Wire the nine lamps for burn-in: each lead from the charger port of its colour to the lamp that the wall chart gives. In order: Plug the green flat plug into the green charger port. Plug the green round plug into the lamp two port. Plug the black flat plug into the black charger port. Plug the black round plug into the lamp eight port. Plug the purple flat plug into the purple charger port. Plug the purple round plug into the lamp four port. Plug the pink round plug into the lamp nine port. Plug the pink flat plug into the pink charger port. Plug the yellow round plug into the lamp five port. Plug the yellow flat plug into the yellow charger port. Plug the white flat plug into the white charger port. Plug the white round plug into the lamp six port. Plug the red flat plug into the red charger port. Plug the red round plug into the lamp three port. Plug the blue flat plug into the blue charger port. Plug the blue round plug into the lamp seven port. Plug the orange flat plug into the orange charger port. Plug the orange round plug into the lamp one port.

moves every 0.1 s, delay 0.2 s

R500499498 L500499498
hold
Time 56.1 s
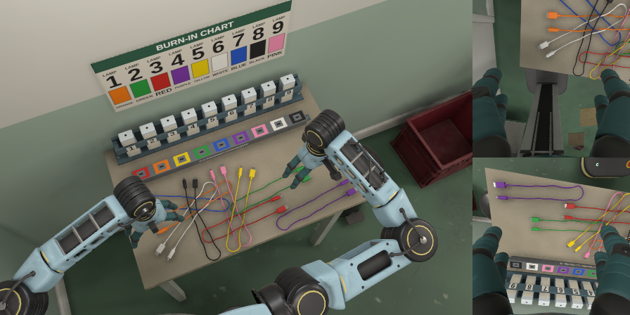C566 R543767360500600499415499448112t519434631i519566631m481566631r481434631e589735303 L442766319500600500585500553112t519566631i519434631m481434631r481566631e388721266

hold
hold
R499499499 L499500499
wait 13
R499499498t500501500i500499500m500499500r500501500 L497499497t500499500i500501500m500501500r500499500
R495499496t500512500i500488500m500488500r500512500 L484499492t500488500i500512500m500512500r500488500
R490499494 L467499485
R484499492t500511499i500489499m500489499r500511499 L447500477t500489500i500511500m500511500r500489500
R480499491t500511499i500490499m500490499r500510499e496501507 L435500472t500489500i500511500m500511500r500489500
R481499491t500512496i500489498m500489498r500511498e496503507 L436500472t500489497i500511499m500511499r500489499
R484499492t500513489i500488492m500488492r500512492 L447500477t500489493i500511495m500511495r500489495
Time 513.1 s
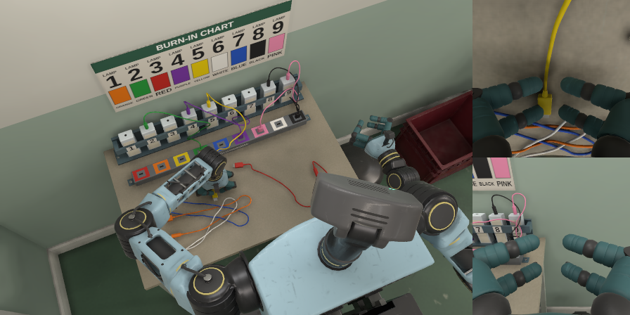C566 R589788409461509592592500539022t519481609i519519609m481519609r481481609e639762291 L475831368500600500597500524017t519517609i519484609m481484609r481516609e437748309

L496510498
L499509499m500498503
Lm500500501
hold
hold
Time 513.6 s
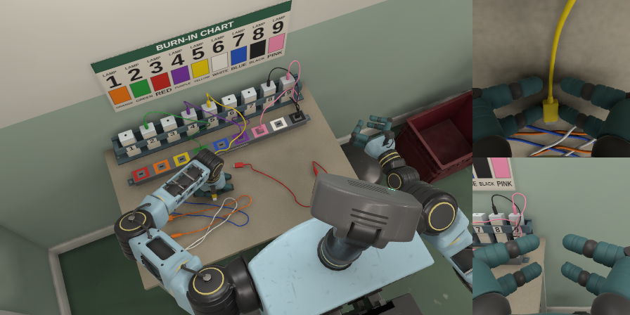C566 R589788409461509592592500539022t519481609i519519609m481519609r481481609e639762291 L473834368500600500598500521016t519516609i519484609m481483609r481516609e437748308

Lr500501500
hold
Lt500495500i500505500m500505500r500495500
hold
Lm500500501r500500501
Lt500495500i500505500m500499500
Lt500495500i500505500r500502500
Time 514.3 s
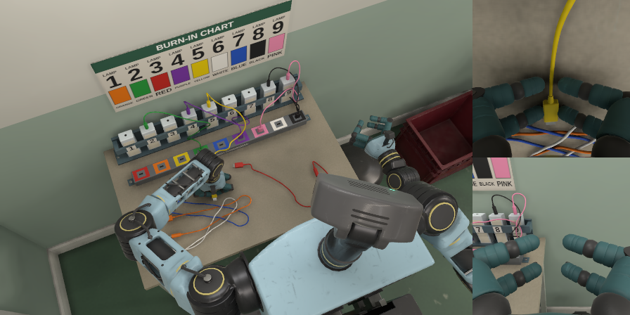C566 R589788409461509592592500539022t519481609i519519609m481519609r481481609e639762291 L473834368500600500598500521010t519513609i519487609m481485609r481515609e437749308

Lt500495500
Lt500496501i500504501
Lt500495501i500505501
Lt500499499i500502499m500502499r500497499
Lt500496496i500507495m500507496r500492496
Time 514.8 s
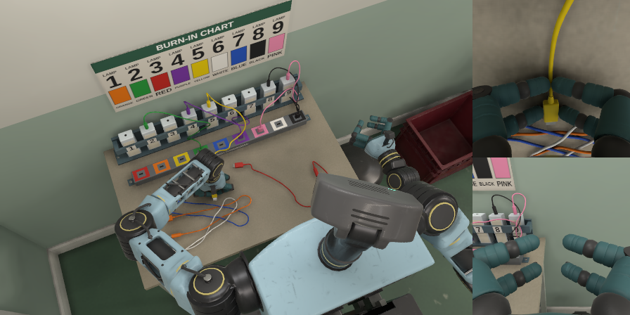C566 R589788409461509592592500539022t519481609i519519609m481519609r481481609e639762291 L474834368500600500598500521000t519507609i519491609m481484609r481516609e437749308

Lt500494494i500510492m500511494r500489494
Li500510493r500490494
L499499498
L499495498
L499489498
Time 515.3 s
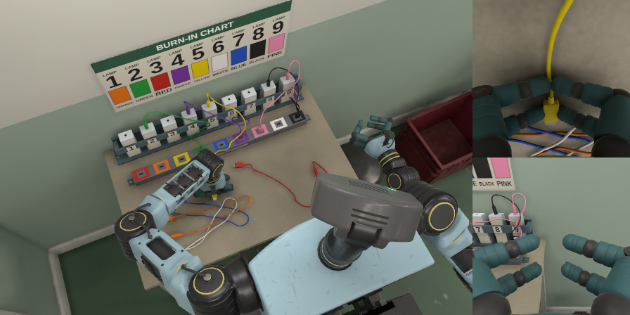C566 R589788409461509592592500539022t519481609i519519609m481519609r481481609e639762291 L474834368500600500598500520000t519507608i519493608m481486608r481514608e437749308

L500482499
L500482499
L500487500
hold
hold
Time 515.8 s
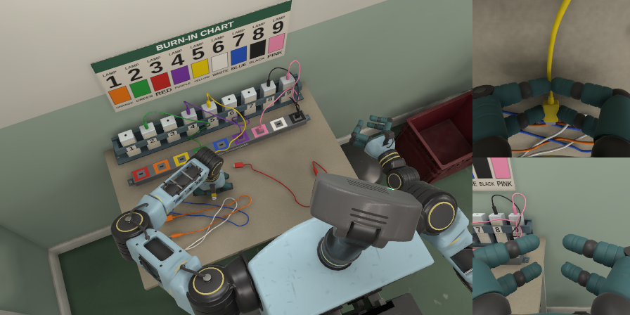C566 R589788409461509592592500539022t519481609i519519609m481519609r481481609e639762291 L473830368500600500598500521000t519506608i519493608m481486608r481514608e435747308

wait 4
L501500499
hold
hold
L500500499
hold
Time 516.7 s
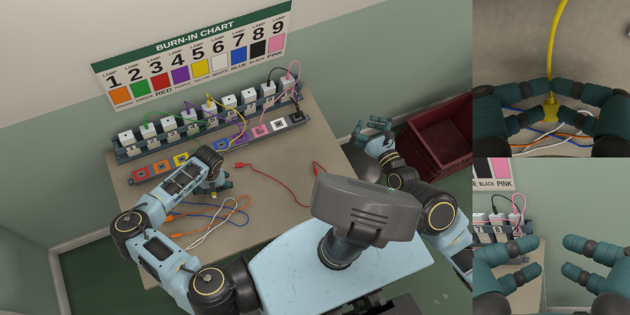C566 R589788409461509592592500539022t519481609i519519609m481519609r481481609e639762291 L473828368500600500598500521000t519506608i519493608m481486608r481514608e435746308

hold
L499492502t500491493i500514489m500515489r500486490
L498483506502501500500t500487488i500519481m500521481r500479482e496490502
L493470511510507497500t500487488i500519480m500521480r500479480
L488462513521515494500t500487488i500519480m500521480r500479480
L482460512530521490500
L478461509535524487500
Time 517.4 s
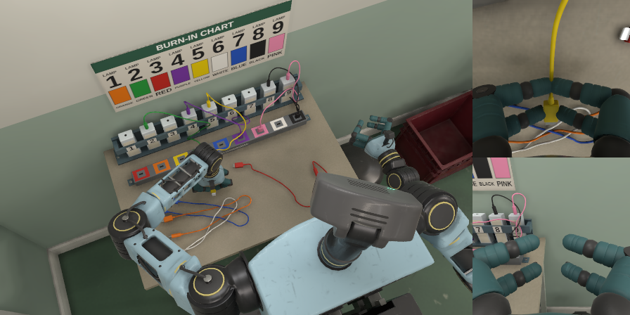C566 R589788409461509592592500539022t519481609i519519609m481519609r481481609e639762291 L473824370501600503598499519000t519505607i519495607m481487608r481513608e433744307

L476467507535523484500
L476472506533520483500
L477478506530515483500
L479481507528510484500
L480484508526505486500
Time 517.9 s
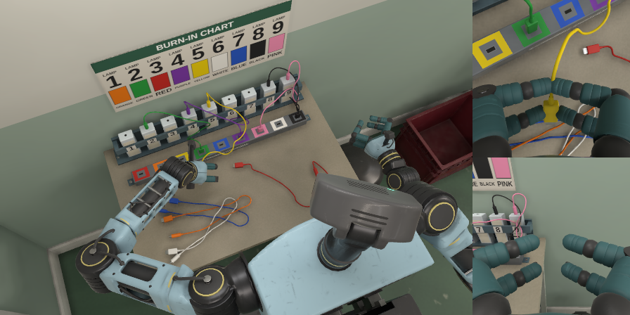C566 R589788409461509592592500539022t519481609i519519609m481519609r481481609e639762291 L465809375525588541597480484000t519505607i519495607m481487608r481513608e421738287

L482486509525500487500
L484488511527494489500
L486489513529488491500
L488492516530479496500
L490495518530472500500e519541481
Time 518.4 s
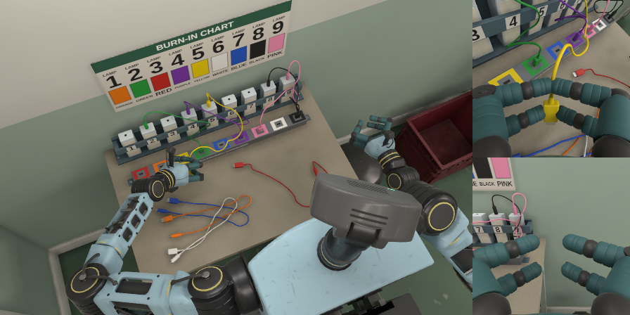C566 R589788409461509592592500539022t519481609i519519609m481519609r481481609e639762291 L459802379544561566590471467000t519505607i519495607m481487608r481513608e420739274

L493497519528467505500
L495500518526464508500
L495503518523462512500
L494507517520461515500
L491511515516463517500
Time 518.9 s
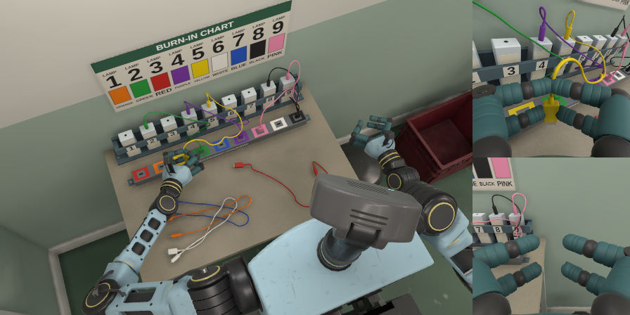C566 R589788409461509592592500539022t519481609i519519609m481519609r481481609e639762291 L454799388515528595598481490000t519505607i519495607m481487608r481513608e426752269

L487515511513467516500
L486515507508477511500
L486514502504487506500
L490510500
hold
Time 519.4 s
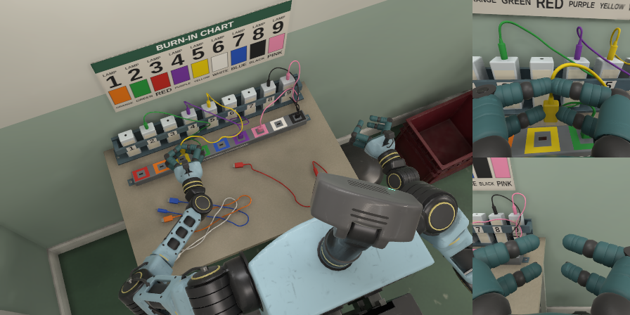C566 R589788409461509592592500539022t519481609i519519609m481519609r481481609e639762291 L449803394467503594594498533000t519505607i519495607m481487608r481513607e440769278

hold
hold
hold
hold
L500505499
L500512499499501499500
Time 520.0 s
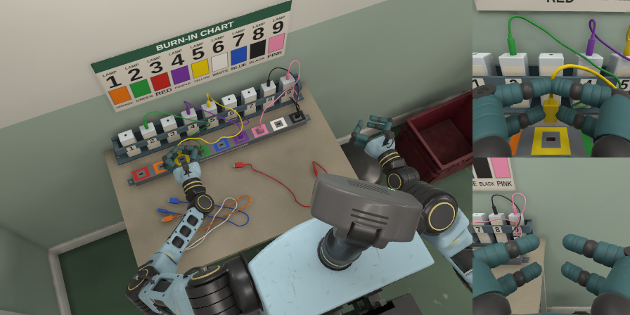C566 R589788409461509592592500539022t519481609i519519609m481519609r481481609e639762291 L446805394462502593593500538000t519505607i519495607m481487608r481513607e442770279

L500518499
L501520499499501499500
L501517499
L500512499
L500507500
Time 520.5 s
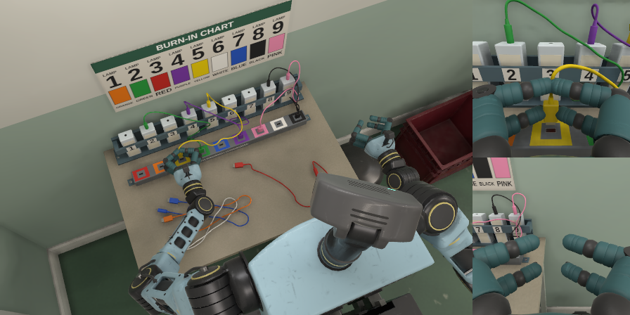C566 R589788409461509592592500539022t519481609i519519609m481519609r481481609e639762291 L446811394463503593593499537000t519505607i519495607m481487608r481513607e444771280

L500504500
L500502500
L500502500
R500499499 L500503500
hold
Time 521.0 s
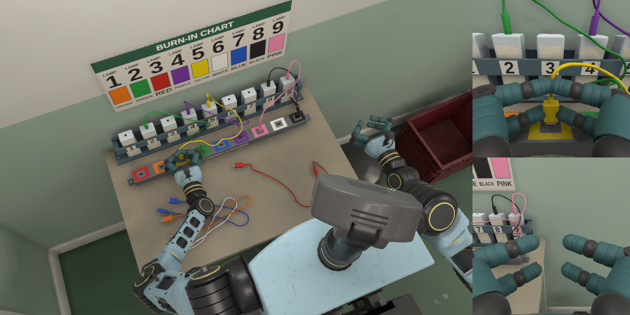C566 R589788409461509592592500539022t519481609i519519609m481519609r481481609e639762291 L446813395463503593593499537000t519505607i519495607m481487608r481513607e445772281

L500503499
hold
hold
hold
L499505499
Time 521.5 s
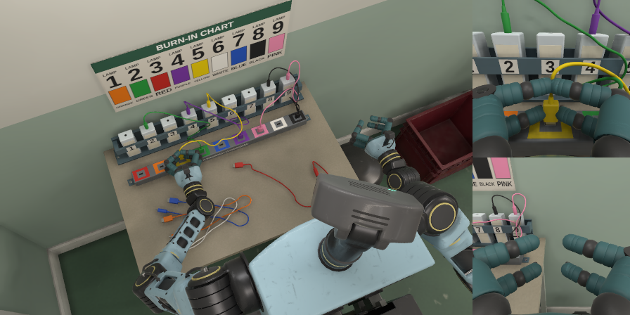C566 R589788409461509592592500539022t519481609i519519609m481519609r481481609e639762291 L446814395463503593593499537000t519505607i519495607m481487608r481513607e446772282

L500508499
L500509499
L500510500
hold
hold
hold
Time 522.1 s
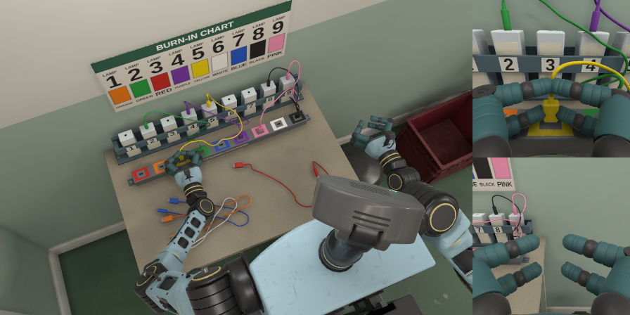C566 R589788409461509592592500539022t519481609i519519609m481519609r481481609e639762291 L446815394463503593593499537000t519505607i519495607m481487608r481513607e446773282

hold
R494498497498496499500 L500502499t500490491i500516483m500520482r500481484
R487497492495492497500 L500500498t500499497i500506493m500511491r500490493
R473500484492486494500 L501500497t500510501i500492500m500499499r500502500
R459504476490481492500 L502500495t500514503i500486502m500495501r500506502
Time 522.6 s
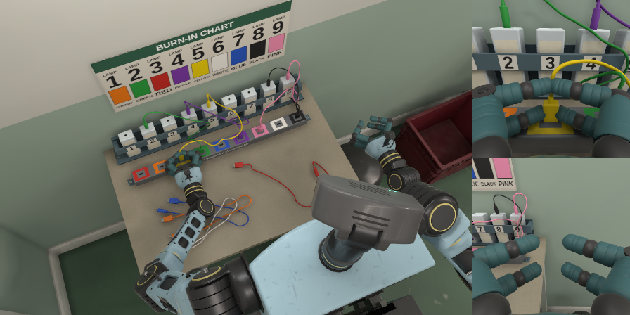C566 R588787408459510591591500541022t519481609i519519609m481519609r481481609e639761291 L446816395463503593593499537000t519505607i519495607m481487608r481513607e447773282

R446509469490478491500 L503499492t500514503i500484503m500494501r500507502
R439513465490476490500 L504497488500501500500t500512503i500491502r500505501
R435516463490476490500 L504494484497505498500m500498500r500503500
R434518462490476490500 L501491479493510495500t500506501r500501500
R435519461491476490500 L494488470486517490500t500503500r500499500
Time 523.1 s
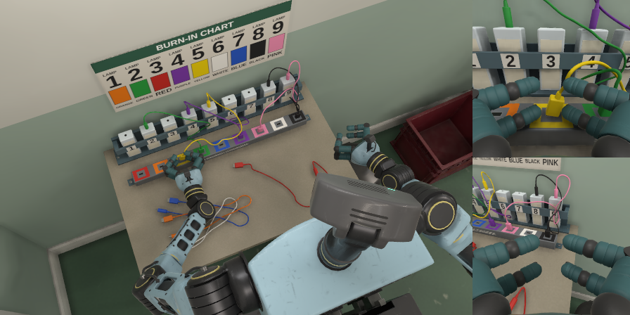C566 R569791398439527575577497564022t519481609i519519609m481519609r481481609e644758294 L447816392464504593593499537023t519520609i519481609m481481609r481520610e446773280

R435519460492475489500e491519527 L485487462480522487500t500498500
R434520460492474489500e489521533 L477490457475525486500t500495499
R434521461493473489500 L473493456472526487500
R436522461493473489500 L472496456471526490500
R437522462494472488500 L472497458471526493500
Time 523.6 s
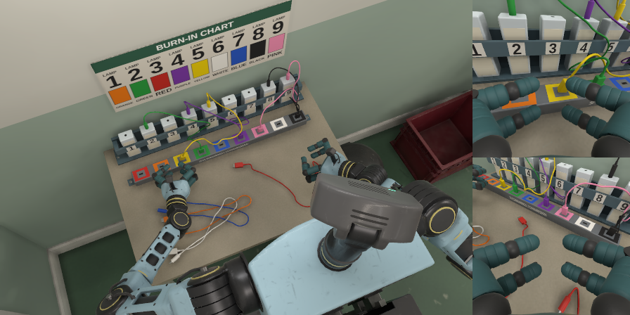C566 R542799382424544548552496586022t519481609i519519609m481519609r481481609e639766301 L443813379490530595599491513024t519521609i519481609m481481609r481520609e430759267

R439523462494471488500 L475497459473525496500
R441523463495470487500 L476498459474525498500
R447523467496470488500 L479500456473527502500
R456521472497472489500 L483502454473530505500
R470518480498477491500 L489502452473533510500
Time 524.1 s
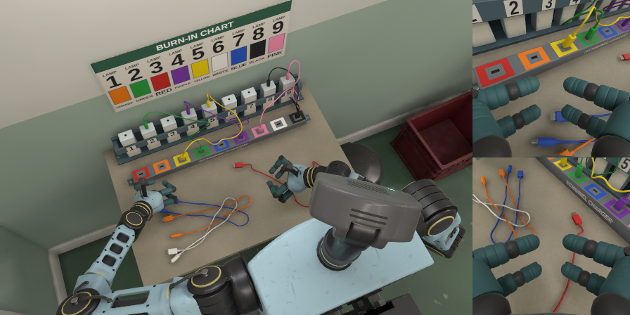C566 R516809366421560513515498599022t519481609i519519609m481519609r481481609e627777317 L434813362524563574597483483022t519519609i519481609m481481609r481519609e419733261

R482513488498483493500 L494502451474536514500
R492508494499489495500 L501502451477539517500
L506502451480541520500
L511503452483542522500
L515503454487542524500
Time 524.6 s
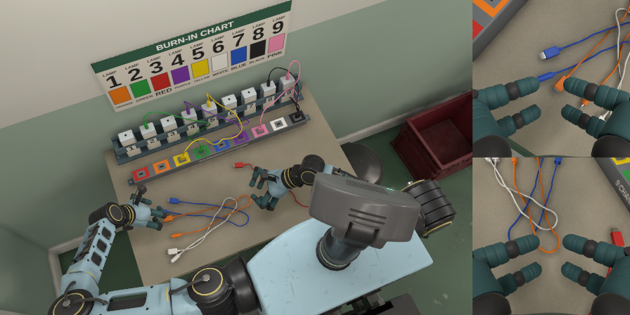C566 R505816359427568492488500599022t519481609i519519609m481519609r481481609e615781330 L431815342537587532582486444022t519519609i519481609m481481609r481519609e418726260

L518504456491542524500
L519506458494541524500
L518507464497537522500
L516509472499531519500
L512510481500522513500
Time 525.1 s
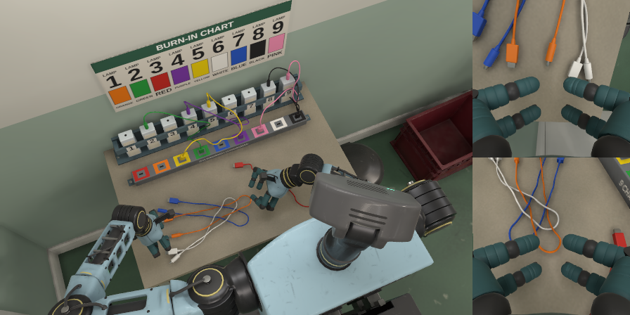C566 R505816359428569490487500599022t519481609i519519609m481519609r481481609e614781331 L437817323515599502541496409022t519519609i519481609m481481609r481519609e418724257

L508510487501513508500
R501500500 L505507493
L503504496500503501500
hold
hold
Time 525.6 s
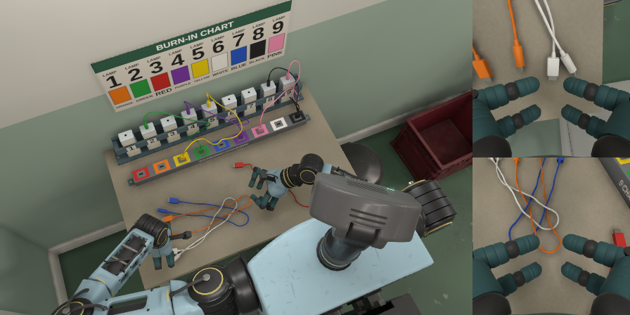C566 R505816359428568490487500599022t519481609i519519609m481519609r481481609e614781331 L440821316500600500517500401022t519519609i519481609m481481609r481519609e418725255

L501499500
hold
hold
hold
R502500500 L501499500
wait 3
R497503498t500505500i500495500m500495500r500505500 L497503499
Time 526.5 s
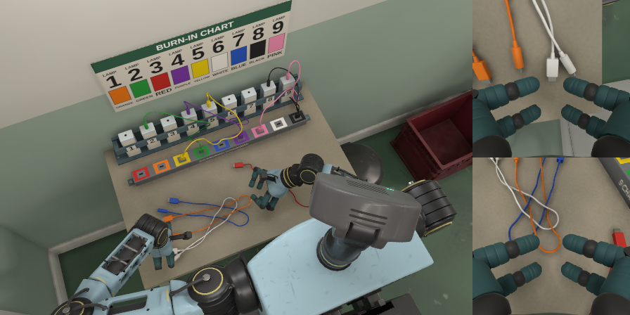C566 R505816359428568491487500599022t519481609i519519609m481519609r481481609e614781331 L441821316501600500516500401022t519519609i519481609m481481609r481519609e418725256

R491507497 L493507498
R485513496t500505500i500495500m500495500r500505500 L488513497500501501500
R482518495t500505500i500495500m500495500r500505500 L485518496
R483522495t500505500i500495500m500495500r500505500 L486521496
R487523496t500505500i500495500m500495500r500505500 L489522497
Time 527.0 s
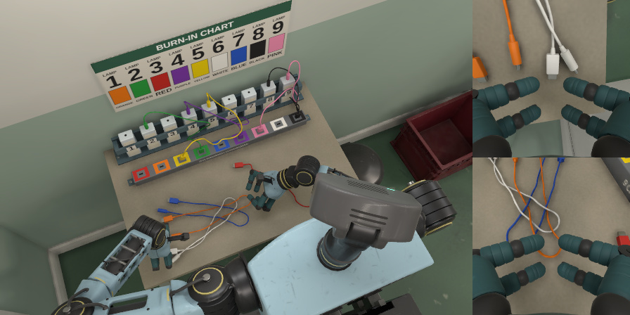C566 R502819358428568490487500599012t519486609i519514609m481514609r481486609e612781331 L438824316500600500516500401022t519519609i519481609m481481609r481519609e418725256

R493522498t500505500i500495500m500495500r500505500 L493520497
R497518498t500505500i500495500m500495500r500505500 L497516498
R500514499t500505500i500495500m500495500r500505500 L500511499
R501510499t500505500i500495500m500495500r500505500 L502507500
Rt500506499i500494499m500495499r500506499 L508504501e499501507
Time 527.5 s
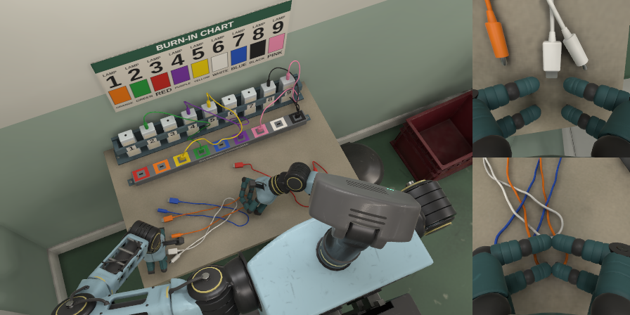C566 R497828357428568490487500599000t519494609i519507609m481507609r481493609e607783330 L434832315500600500515500401022t519519609i519481609m481481609r481519609e418728258

Rt500505499i500493499m500494499r500501499 L516501502
Rt500502498i500497497m500497498r500502499 L527500504
Rt500504496i500493495m500494496r500505497 L535500505
Rt500507494i500490492m500492494r500509495 L538499505
Rt500508493i500488490m500490492r500511493 L535499504
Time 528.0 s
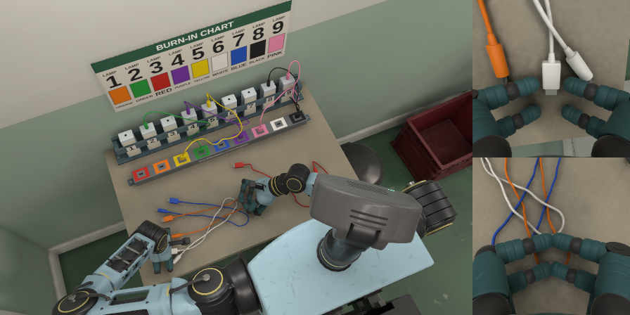C566 R497829357428569491487500599000t519495611i519507612m481505610r481493610e606783330 L439834316500600500515500401022t519519609i519481609m481481609r481519609e418729261

R501503500 L525499503
Rt500507494i500489491 L514500502
L505501501
L500502500
L498502500
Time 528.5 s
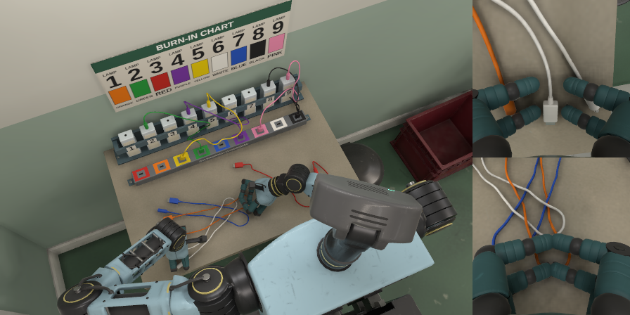C566 R497829357428569491487500599000t519496610i519507611m481505609r481494609e606783330 L450834317500600500515500401022t519519609i519481609m481481609r481519609e418733265

L498503500
L498503500
Lt500500501
Lm500500501
Lr500500501
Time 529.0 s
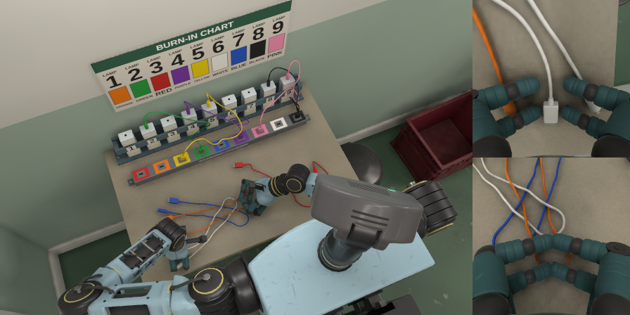C566 R497829357428569491487500599000t519496610i519507611m481505609r481494609e606783330 L450834317500600500515500401022t519519608i519481608m481481608r481519609e418733266

Li500500501
hold
hold
Li500499501
Lt500499501i500500501m500501501r500499501
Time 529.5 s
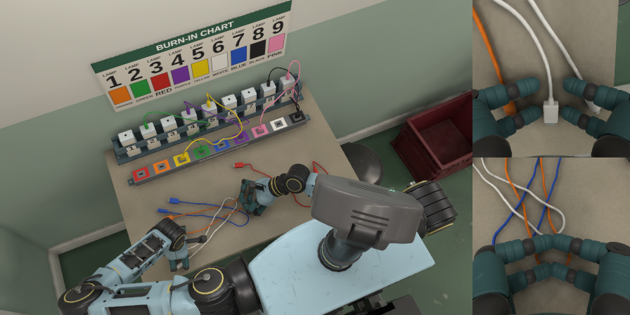C566 R497829357428569491487500599000t519496610i519507611m481505609r481494609e606783330 L450834317500600500515500401021t519519609i519481609m481481609r481519609e418733265

Lt500495501i500504501m500505501r500495501
hold
Lt500495500i500505500m500505500r500495500
Lt500495500i500505500m500499500r500501500
Lt500495500i500505500m500499500r500501500
Lt500495500i500505500
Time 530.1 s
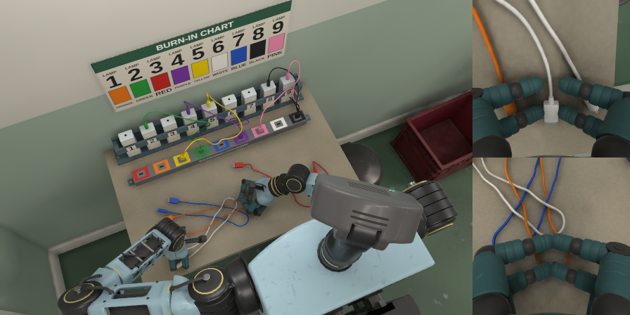C566 R497829357428569491487500599000t519496610i519507611m481505609r481494609e606783330 L449834317500600500515500401012t519514609i519485609m481485609r481515609e418733265

Lt500496501i500504501
Lt500496501i500504501
Lt500496501i500504501
Lt500495501i500505501
Lt500497500i500503500
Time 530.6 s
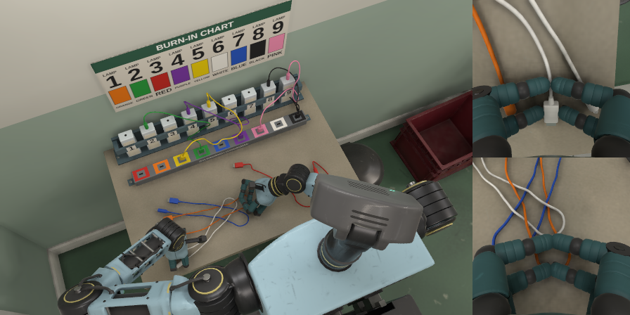C566 R497829357428569491487500599000t519496610i519507611m481505609r481494609e606783330 L449834317500600500515500401000t519507609i519491609m481484608r481516608e418733265

Lt500498498i500504497m500504498r500496498
Lt500495495i500508494m500509495r500492495
Lt500494494i500511492m500511493r500489493
L500500499i500510493r500491494
L500495499500501500500t500494496m500509495r500491495
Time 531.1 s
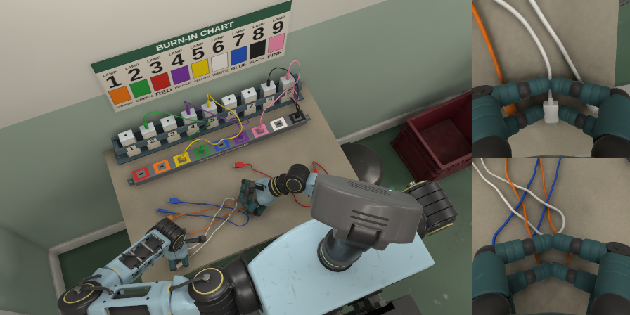C566 R497829357428569491487500599000t519496610i519507611m481505609r481494609e606783330 L449834317500600500515500401000t519505609i519492609m481485608r481515608e418733265

L500489499
L501482500
L501482500
hold
hold
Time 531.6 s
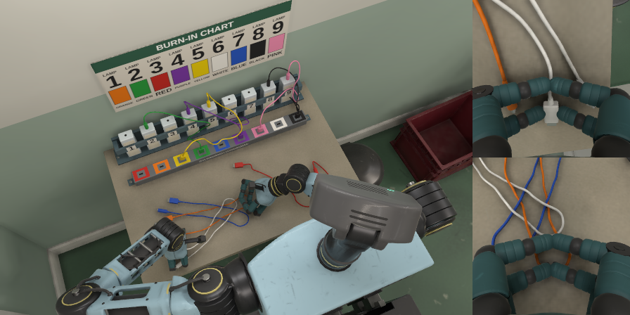C566 R497829357428569491487500599000t519496610i519507611m481505609r481494609e606783330 L449831317500600500514500401000t519505609i519492608m481486608r481514608e418731264

hold
hold
hold
hold
hold
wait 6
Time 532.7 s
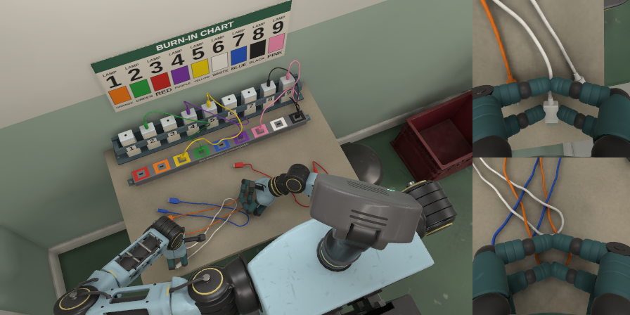C566 R497829357428569491487500599000t519496610i519507611m481505609r481494609e606783330 L449829317500600500514500401000t519505609i519493608m481486608r481514608e418730262

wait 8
L501490501t500492494i500512491m500511492r500489492
L501479502500500499500t500488489i500518484m500518485r500482485
L502464505504504493500t500485486i500521479m500521480r500479481
L504452508508508486500i500521478m500521480r500479480
L506445511511512480500
L508441514513515477500
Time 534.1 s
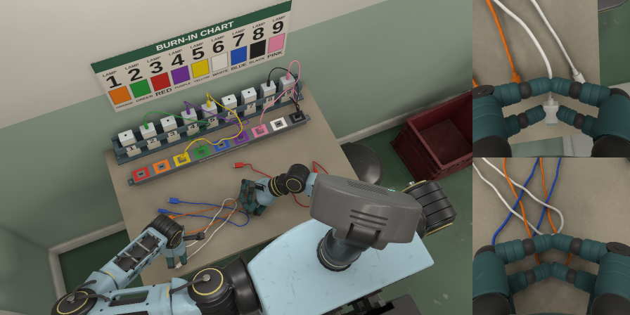C566 R497829357428569491487500599000t519496610i519507611m481505609r481494609e606783330 L449823317502600501514501401000t519505609i519493608m481487608r481513608e418728260

L510439518513517475500
L512437521513518474500
L514435523512518474500m500521480
L516432525511518473500
L519430526510517474500
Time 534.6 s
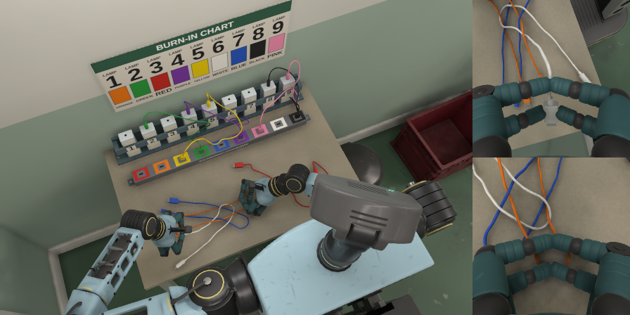C566 R497829357428569491487500599000t519496610i519507611m481505609r481494609e606783330 L453800323533593513496515401000t519505609i519493608m481487608r481513608e420719247

L522427527508516474500
L524425527505512476500
L526424526502508477500
L528424524498502479500
L530424522495496480500
